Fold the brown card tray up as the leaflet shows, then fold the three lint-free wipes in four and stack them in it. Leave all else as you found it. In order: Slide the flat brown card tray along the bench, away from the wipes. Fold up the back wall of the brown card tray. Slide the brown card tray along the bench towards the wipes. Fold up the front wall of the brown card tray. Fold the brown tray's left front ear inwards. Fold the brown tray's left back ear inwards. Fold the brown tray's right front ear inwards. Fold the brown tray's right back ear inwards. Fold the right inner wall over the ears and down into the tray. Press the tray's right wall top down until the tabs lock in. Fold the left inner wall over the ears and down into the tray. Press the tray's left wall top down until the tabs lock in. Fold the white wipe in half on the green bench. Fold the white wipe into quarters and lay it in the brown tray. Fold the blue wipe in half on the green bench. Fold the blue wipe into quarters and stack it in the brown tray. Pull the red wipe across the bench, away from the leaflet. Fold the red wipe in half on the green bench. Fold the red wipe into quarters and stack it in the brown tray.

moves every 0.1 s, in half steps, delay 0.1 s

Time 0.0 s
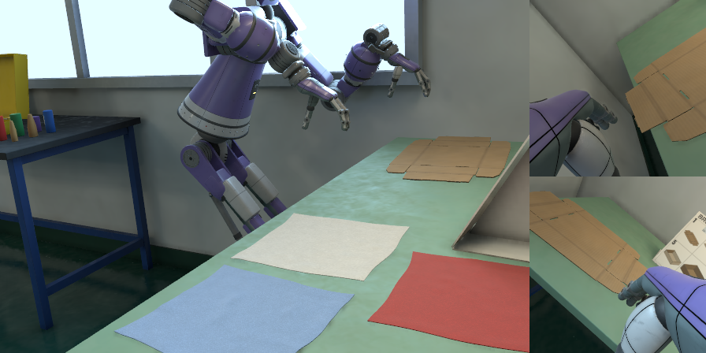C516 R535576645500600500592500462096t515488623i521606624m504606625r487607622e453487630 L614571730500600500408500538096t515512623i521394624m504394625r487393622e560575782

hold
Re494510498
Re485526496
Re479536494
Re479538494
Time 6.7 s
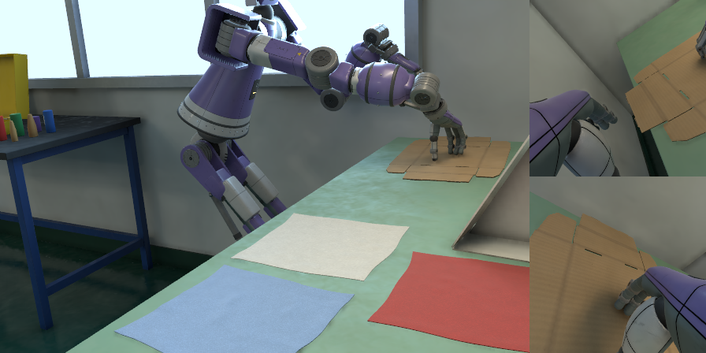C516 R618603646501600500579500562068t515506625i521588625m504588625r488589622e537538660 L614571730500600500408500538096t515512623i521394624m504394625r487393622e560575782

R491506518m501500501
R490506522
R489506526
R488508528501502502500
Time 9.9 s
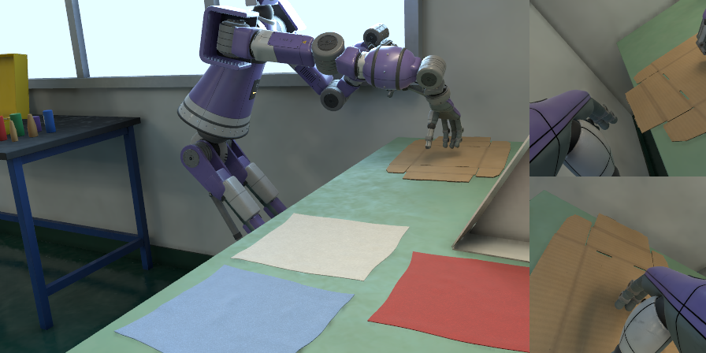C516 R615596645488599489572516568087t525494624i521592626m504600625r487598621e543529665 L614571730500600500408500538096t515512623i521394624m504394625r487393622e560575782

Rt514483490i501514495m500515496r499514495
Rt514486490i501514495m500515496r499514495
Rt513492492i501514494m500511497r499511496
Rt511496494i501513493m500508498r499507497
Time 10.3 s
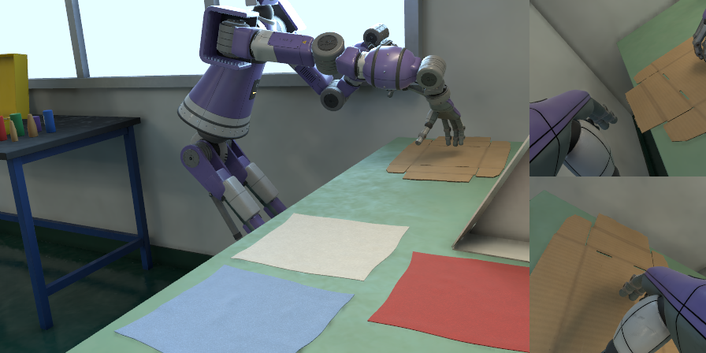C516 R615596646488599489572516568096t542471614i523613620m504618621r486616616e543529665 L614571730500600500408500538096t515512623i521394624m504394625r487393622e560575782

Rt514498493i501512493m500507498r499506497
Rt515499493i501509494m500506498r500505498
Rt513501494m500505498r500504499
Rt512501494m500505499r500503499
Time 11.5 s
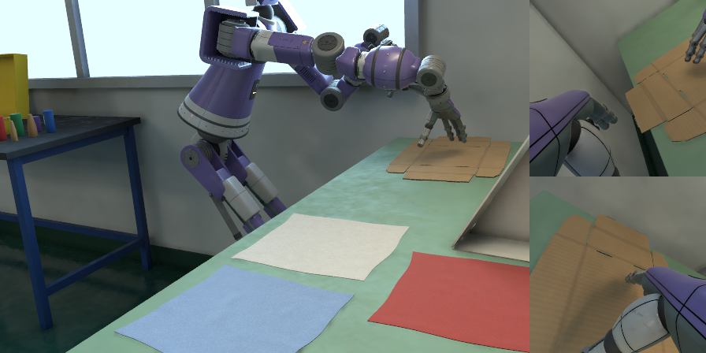C516 R615596645488599489572516568096t539491623i525633609m505648607r485631610e543529665 L614571730500600500408500538096t515512623i521394624m504394625r487393622e560575782

Rt482502501i500502498
hold
hold
Re504494507
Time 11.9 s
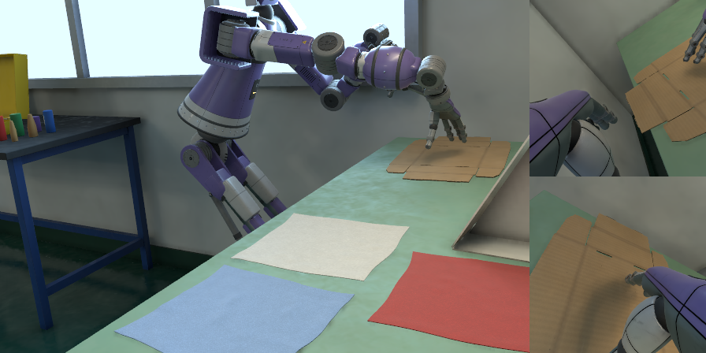C516 R615596645488599489572516568096t517493625i525632609m505651605r485631610e543529665 L614571730500600500408500538096t515512623i521394624m504394625r487393622e560575782

R498500501e513484514 B501500500
Re514480518
B502500500
hold
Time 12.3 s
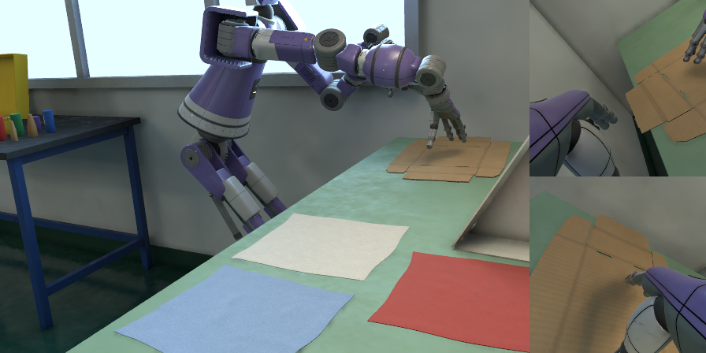C516 R615596646488599489572516568096t515494624i525631609m505650605r485631610e545526667 L614571729500600500408500538096t515512623i521394624m504394625r487393622e560575782

R498498499
R498500499
hold
hold
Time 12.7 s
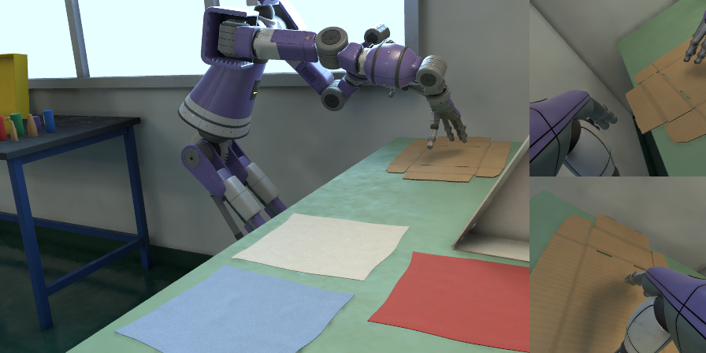C516 R615596645488599489572516568096t515494624i525631609m505650605r485631610e546525668 L615571729500600500408500538096t515512623i521394624m504394625r487393622e561575782

hold
R500500500 B502500500
B512500500
B527500500
B540500501
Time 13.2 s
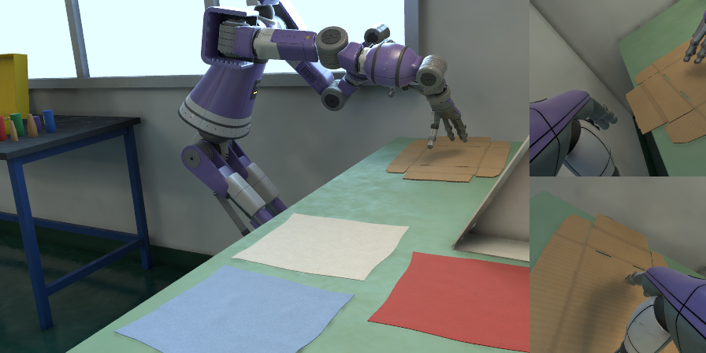C516 R616595645488599489572516568096t515494624i525632609m505650605r485631610e547525667 L615571729500600500408500538096t515512623i521394624m504394625r487393622e562575781

B542500501
B533500501
B515500500
hold
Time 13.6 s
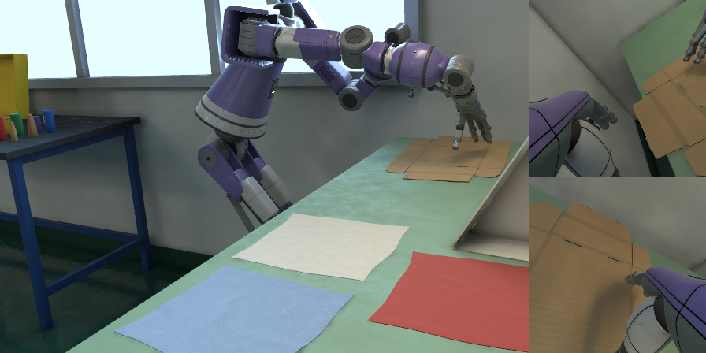C516 R633597639488599489571517568096t515494624i525632609m505650605r485631610e562525661 L632572723499600500407499538096t515512623i521394624m504394625r487393622e577575775

hold
hold
hold
hold
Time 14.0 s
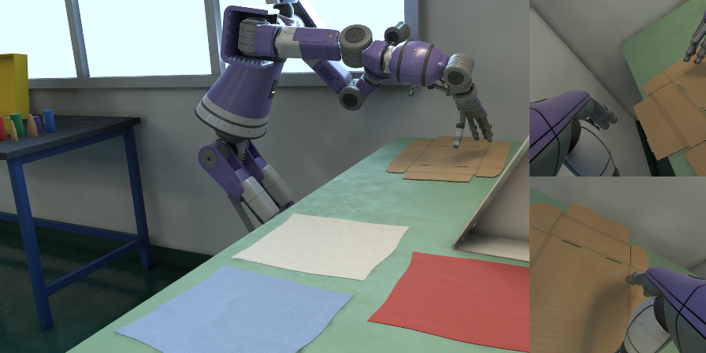C516 R631595639488599489571516568096t515494624i525632609m505650605r485631610e562525661 L631571723500600500407500538096t515512623i521394624m504394625r487393622e577575775

hold
hold
hold
hold
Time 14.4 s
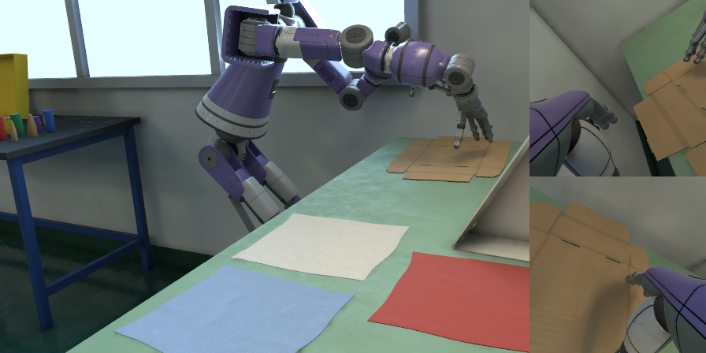C516 R632596639488599489571516568096t515494624i525632609m505650605r485631610e562525661 L631571723500600500407500538096t515512623i521394624m504394625r487393622e577575775

hold
R501498498
R500498494
R499498487501498498500
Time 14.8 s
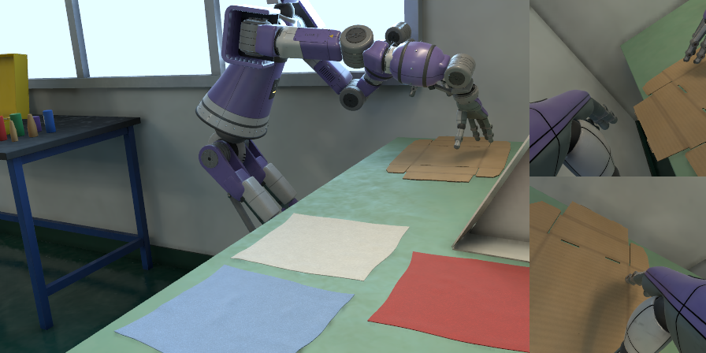C516 R632596639488599489571516568096t515494624i525632609m505650605r485631610e562525661 L631571723500600500407500538096t515512623i521394624m504394625r487393622e577575775

R496498484e478526467
R492498483501496498500e469532462
R486498484e465534455
R479498486498494499500
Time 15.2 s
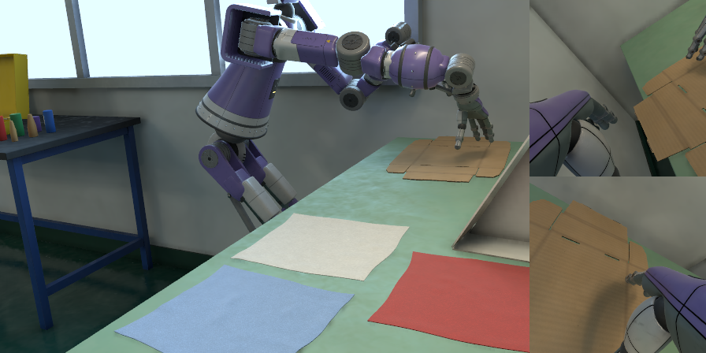C516 R631595636489599489570516569096t515494624i525632609m505650605r485631610e558530655 L631571723500600500407500538096t515512623i521394624m504394625r487393622e577575775

R470500489498494501500
R462500494498492501500
R457502498497492503500
R455502504498492506500
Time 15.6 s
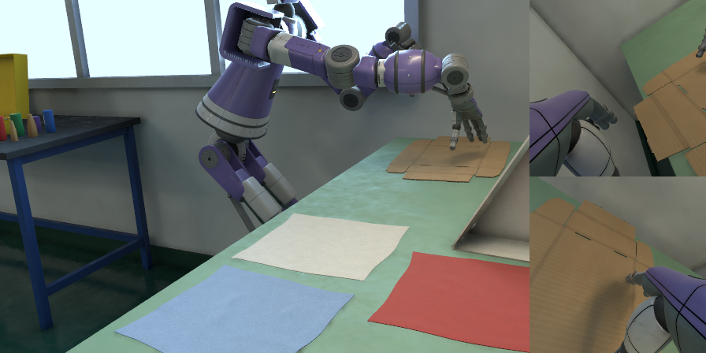C516 R624595634489598486567518572096t515494624i525632609m505650605r485631610e546539642 L631571723500600500407500538096t515512623i521394624m504394625r487393622e577575775

R455504506498492506500
R460504508498494506500
R467504507499496504500
R477502506499496504500
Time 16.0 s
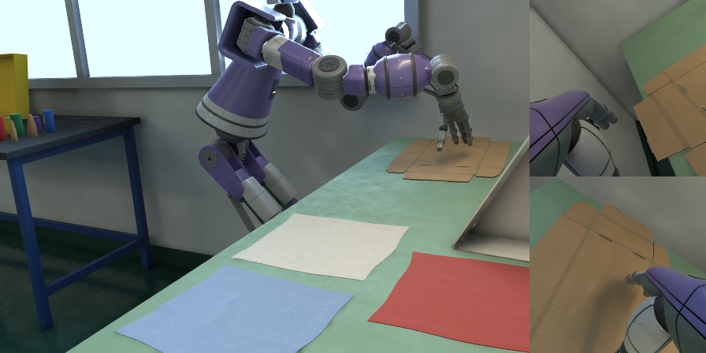C516 R617595635487598483563521575096t515494624i525632609m505650605r485631610e539543638 L631571723500600500407500538096t515512623i521394624m504394625r487393622e577575775

R489500501
hold
R500502500500500500500
R500500500
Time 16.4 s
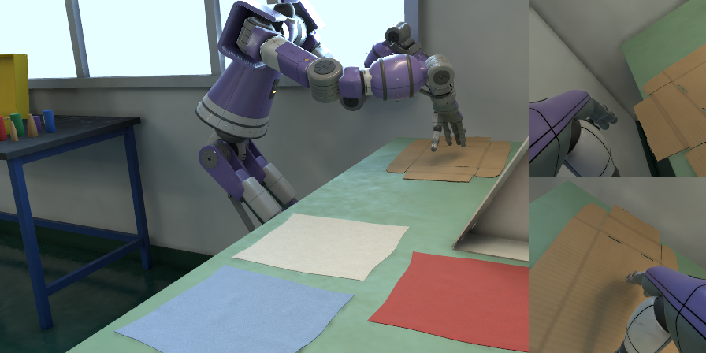C516 R613596635486597482561523576096t515494624i525633609m505650605r485631610e536544636 L631571723500600500407500538096t515512623i521394624m504394625r487393622e577575775

R500500500
R500502500
R500506500
R500510500
R500510500
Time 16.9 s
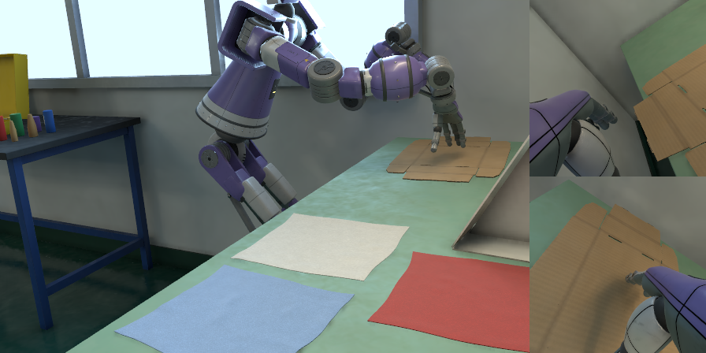C516 R613597635486597482561523576096t515494624i525633608m505650605r485631610e536544636 L631571723500600500407500538096t515512623i521394624m504394625r487393622e577575775

R500510500
R500510500
R500510500
R500508500
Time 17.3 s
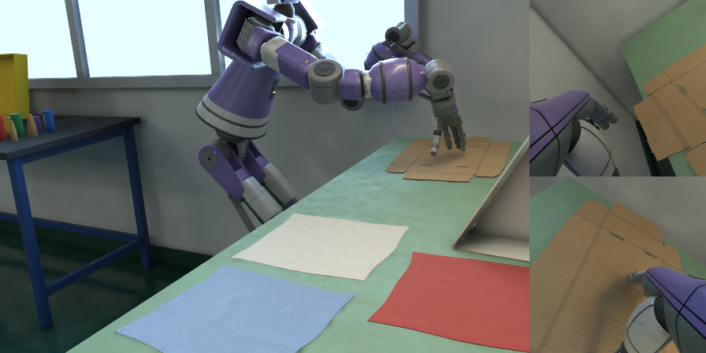C516 R613599635486597482561523576096t515494624i525633608m505650605r485631610e536545637 L631571723500600500407500538096t515512623i521394624m504394625r487393622e577575775

R500508500
R500510500
R500510500
R500510500
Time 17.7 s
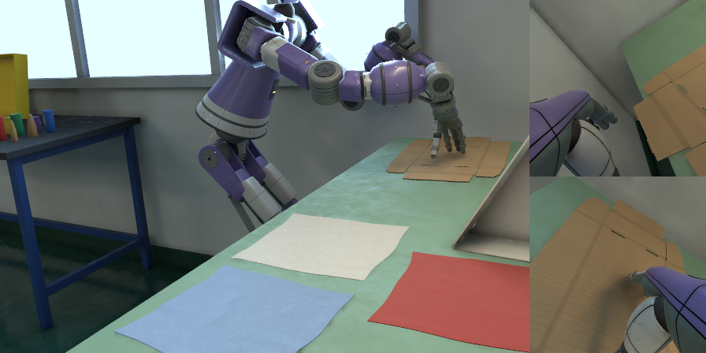C516 R613601635486597482561523576096t515494624i525633608m505650605r485631610e537546637 L631571723500600500407500538096t515512623i521394624m504394625r487393622e577575775

R500510500
R500510500
R500510500
R500510500
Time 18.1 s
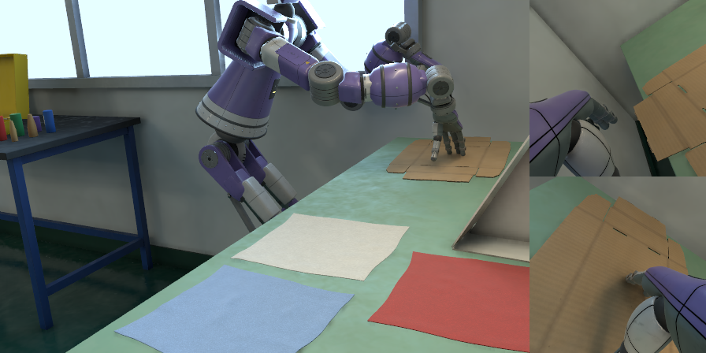C516 R613602635486597482561522576096t515494624i525633608m505651605r485631610e537546638 L631571723500600500407500538096t515512623i521394624m504394625r487393622e577575775

R500510500i500502498m499500500r499501500
R500500500i500505495m499501500r498501500
Rm498500500
Rr498499501
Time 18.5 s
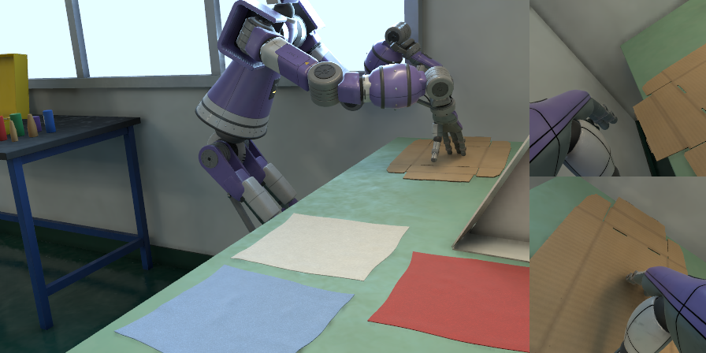C516 R613603635487598483561521576096t515494624i525634607m504652604r484632610e537547638 L631571723500600500407500538096t515512623i521394624m504394625r487393622e577575775

Ri500502498m500500499r499498501
Ri500501500m501499501
Ri500499500m501499501r500498500
Ri500498502r501498501
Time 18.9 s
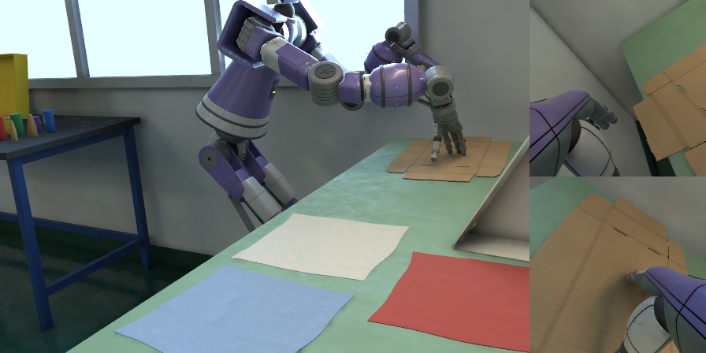C516 R614603635486598483561522576096t515494624i525635606m504651604r484632610e537547638 L631571723500600500407500538096t515512623i521394624m504394625r487393622e577575775

R498502499r502498501
R498504499m501499501r502498502
Rr502498502
R500506500m502499501
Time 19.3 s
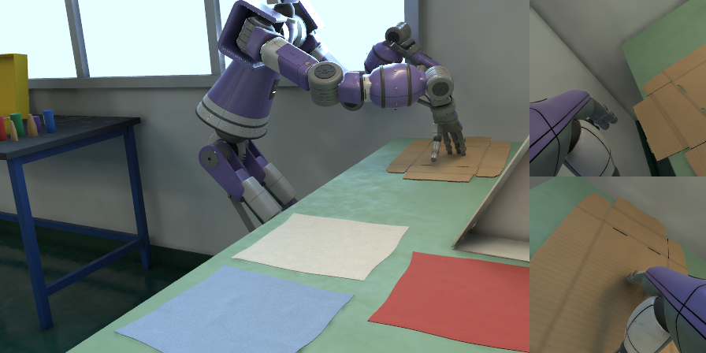C516 R614603635487598483561522576096t515494624i525633608m505651604r485631610e537547638 L631571723500600500407500538096t515512623i521394624m504394625r487393622e577575775

Ri500501499m501499502
R498506501i500502498r500498502
R496506505i500505495r499499502
R495506511m499498501r498499501
R493506517i500504496m499502497r498499501
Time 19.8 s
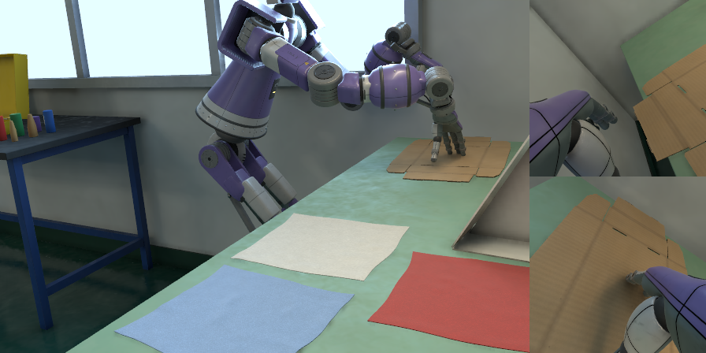C516 R613603635487598483562521576096t515494624i525634607m505651605r485631610e536547638 L631571723500600500407500538096t515512623i521394624m504394625r487393622e577575775

R490506520i500500499m500504495r499500499
R490506522499500504500i500499501m501503496r502502498
R489506524m501499500r505503496
R491504524i501502498m500498503r508501498
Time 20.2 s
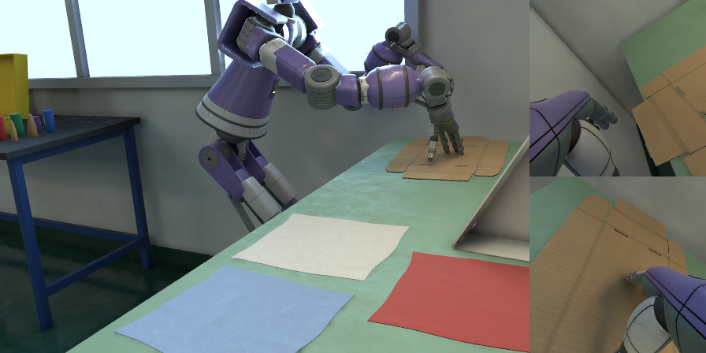C516 R612603639487598483562521575096t515494624i525634607m504654601r482632609e534549637 L631571723500600500407500538096t515512623i521394624m504394625r487393622e577575775

R491504524i501503497m500498503r508499500
R491504524499500502500i501505495m500497504r505495503
R492504521i502505495m500495505r500494506
R494504513m501494506r495495505
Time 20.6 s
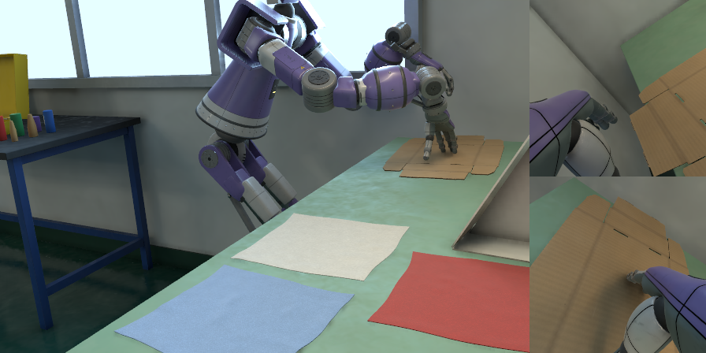C516 R610603644487598483562521575096t515494624i525636605m504652603r490633608e531551636 L631571723500600500407500538096t515512623i521394624m504394625r487393622e577575775

Ri500498502m503495505r491495505
Ri499496504m505496503r490496503
Ri499496504m506498501r490497502
R498508499m506501499r492499500
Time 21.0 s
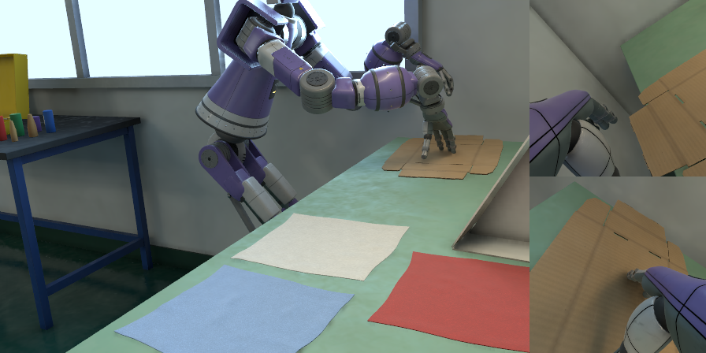C516 R610603645488598484563520575096t515494624i526636605m504649607r484629612e530551636 L631571723500600500407500538096t515512623i521394624m504394625r487393622e577575775

R495508505i499498502m504503497r496501498
R493506510496502505500m501504496r501503496
R493506519m497504496r506504496
R490506526497502503500i501502498m493502498r510503497
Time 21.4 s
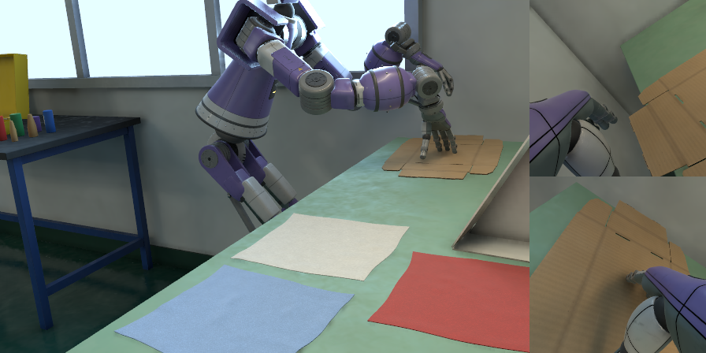C516 R609603646487598484563521575096t515494624i524634608m508651604r478631610e530552636 L631571723500600500407500538096t515512623i521394624m504394625r487393622e577575775

R487504530499502502500i502504496m490500501r510501500
R487504532499502502500i502505495m495497503r510497503
R487504532499502502500i503505495m501496504r506495505
R487506532497502503500i502505495m507497503r500495505
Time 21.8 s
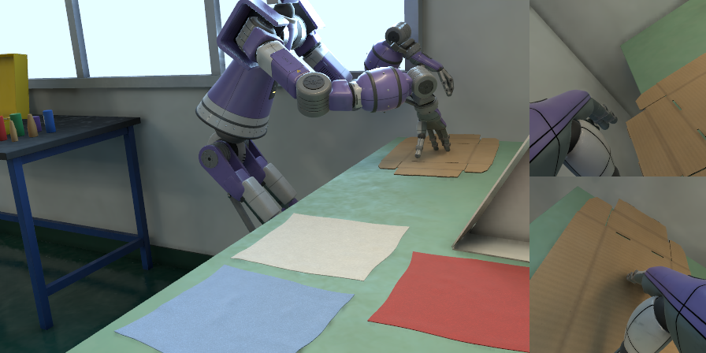C516 R607603652487598484564521574096t515493624i525636606m500653602r489634607e527553636 L631571723500600500407500538096t515512623i521394624m504394625r487393622e577575775

R485506531499502504500i500499500m509495504r493493506
R485508531499502504500i498496504m510495504r490493505
R486508529499502504500i498494505r490495503
R485508531m502499501r492500499
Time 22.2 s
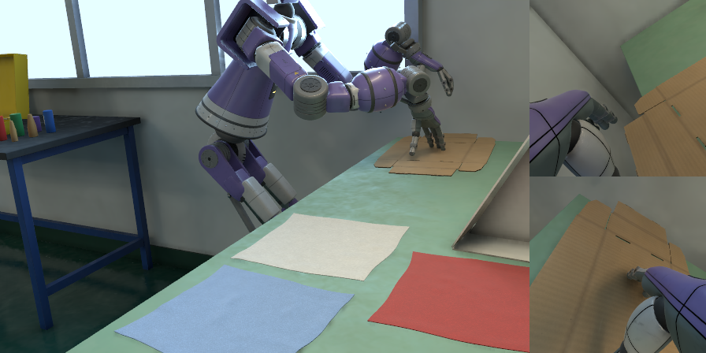C516 R605603658487598484566520572096t515494624i526637605m508648606r483629612e525555635 L631571723500600500407500538096t515512623i521394624m504394625r487393622e577575775

R484508533498500506500m495501500r499505495
R486508535498500506500m489501500r510506495
R486506534498502506500m488500501r510505495
R487504532i500498503m488500500r510503497
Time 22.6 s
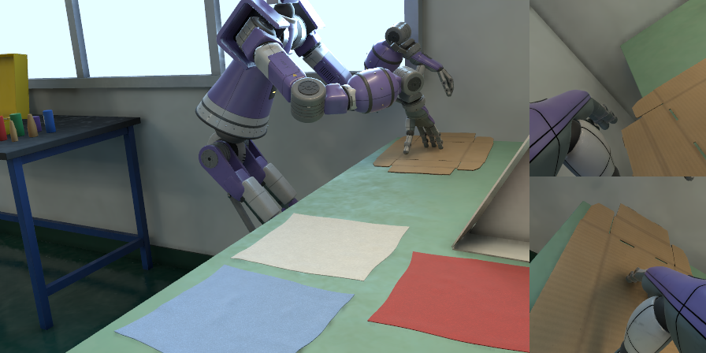C516 R602603664487598484567521571096t515494625i524633608m505650605r479632608e523556635 L631571723500600500407500538096t515512623i521394624m504394625r487393622e577575775

R488506528i500495505m495500499r506499501
R489506526499502504500m504501498r501497503
R490506522i502495504m512504495r499497503
R491506516i503498502m512502497r497498502
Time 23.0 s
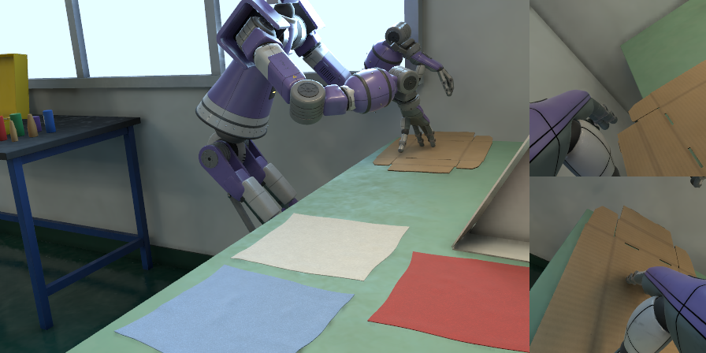C516 R600603669486598485569521570096t515493624i523632609m497651604r487633608e523558636 L631571723500600500407500538096t515512623i521394624m504394625r487393622e577575775

Ri505503497m508499501r496497503
Ri507504496m500497503r495496504
Ri508505496m497498503r496496504
Rm496499502r497495504
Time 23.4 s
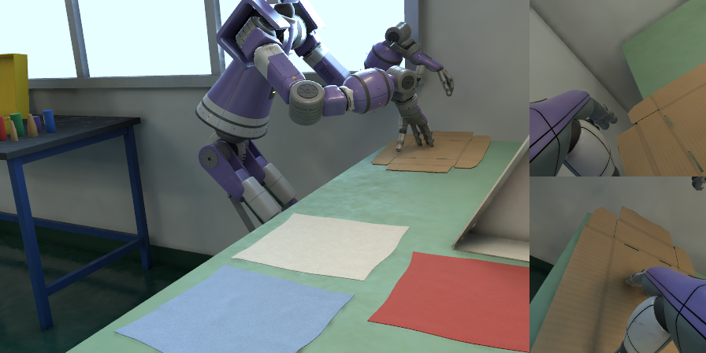C516 R599603671486598485569521569096t515494624i525631609m508652603r484632610e522558636 L631571723500600500407500538096t515512623i521394624m504394625r487393622e577575775

R501498498500500500500i501505495r499495503
R501494496499500502500i496500500r502499500
R502490492496500505500i495498502r504503497
R505490489496498505500i496497503r505505495
